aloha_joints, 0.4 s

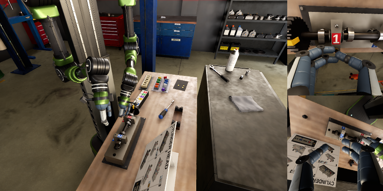R joints -7 -7 125 -26 -87 -144, 448 -221 1109, 0 0 -100, -82 57 0, 35, tips 0 -27 146, 12 25 147, -12 25 147. L joints -41 -13 98 25 -47 148, 329 -55 922, -3 -9 -100, 45 -89 7, 0, tips 0 9 129, 12 -9 131, -12 2 126. Torso joints 838. Base. Camera 907 -402 1599, -59 52 -62, 68 73 -2
[-0.714, -0.219, 1.705, 0.439, -0.817, 2.585, 0.00, 0.000, 0.009, 0.129, 0.012, -0.009, 0.131, -0.012, 0.002, 0.126, -0.130, -0.122, 2.188, -0.447, -1.518, -2.505, 0.27, 0.000, -0.027, 0.146, 0.012, 0.025, 0.147, -0.012, 0.025, 0.147, 0.838, 0.000, 0.000, 0.000]

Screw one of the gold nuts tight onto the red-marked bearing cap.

[-0.749, -0.050, 1.584, 0.494, -1.404, 1.810, 0.00, 0.000, -0.010, 0.114, 0.012, 0.010, 0.119, -0.012, 0.008, 0.121, -0.131, -0.121, 2.188, -0.448, -1.519, -2.504, 0.28, 0.000, -0.027, 0.146, 0.012, 0.025, 0.147, -0.012, 0.025, 0.147, 0.838, 0.000, 0.000, 0.000]
